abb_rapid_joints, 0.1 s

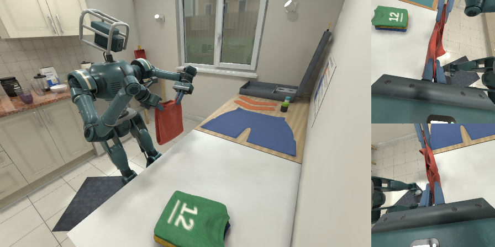R joints 56 19 -23 98 -98 106 -33, 476 -64 1120, 0 68 -74, 100 1 1, 7. L joints 70 43 -55 100 -74 74 -37, 475 71 1105, 2 -74 -67, -100 -2 -1, 5. Torso joints 431. Base. Camera 1034 -605 1460, -52 70 -49, 81 58 -3
T_ROB_R: MoveAbsJ [56.1,19.2,-23.3,97.6,-97.9,105.9,-33.1], vmax, fine, tool0;
T_ROB_R: g_MoveTo 7.4;
T_ROB_L: MoveAbsJ [69.8,42.5,-55.1,99.8,-73.6,74.0,-37.2], vmax, fine, tool0;
T_ROB_L: g_MoveTo 5.0;
Set_torso [430.8];
Set_base [0.0,0.0,0.0];

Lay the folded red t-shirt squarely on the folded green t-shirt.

T_ROB_R: MoveAbsJ [59.5,23.5,-24.8,97.1,-92.5,105.1,-32.3], vmax, fine, tool0;
T_ROB_R: g_MoveTo 6.9;
T_ROB_L: MoveAbsJ [72.6,39.8,-55.4,99.5,-74.0,74.5,-33.7], vmax, fine, tool0;
T_ROB_L: g_MoveTo 0.0;
Set_base [0.1,0.0,0.0];
